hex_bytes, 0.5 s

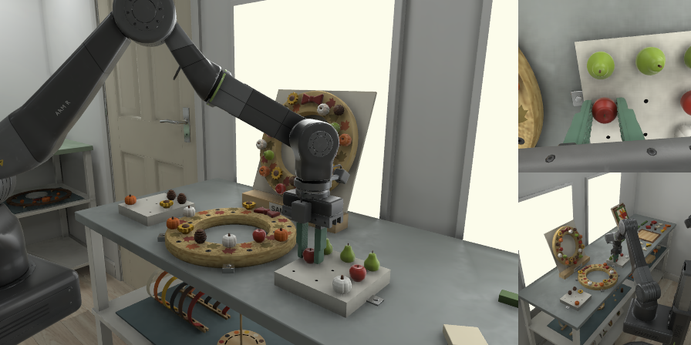R 100 339 725, 0 100 -1, 73 0 -69, 28. Base. Camera 384, 0 23 97, 100 0 0

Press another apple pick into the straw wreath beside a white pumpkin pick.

7FB7C467280480E7FED57800800800
